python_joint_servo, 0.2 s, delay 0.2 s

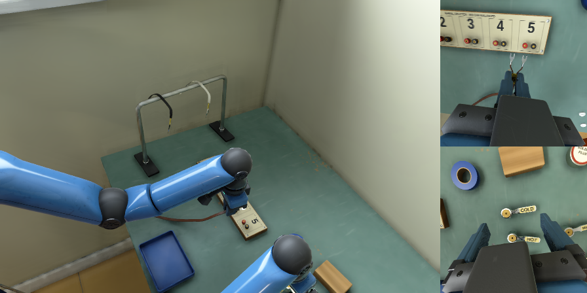R joints 8 23 102 0 -108 -2, 596 -288 94, 29 -4 -96, -10 -100 1, 94. L joints -27 42 72 -6 -114 6, 606 -30 109, 7 8 -99, -32 -94 -10, 9. Torso joints 609. Camera 210 -399 888, 49 52 -70, 76 -64 5
right.servo_j([0.141, 0.400, 1.788, 0.003, -1.888, -0.042])
right.gripper.move(0.094)
left.servo_j([-0.477, 0.742, 1.263, -0.113, -1.982, 0.102])
left.gripper.move(0.009)
torso.move(0.609)

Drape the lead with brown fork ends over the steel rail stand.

left.servo_j([-0.450, 0.885, 1.236, -0.406, -1.995, -0.366])
left.gripper.move(0.000)
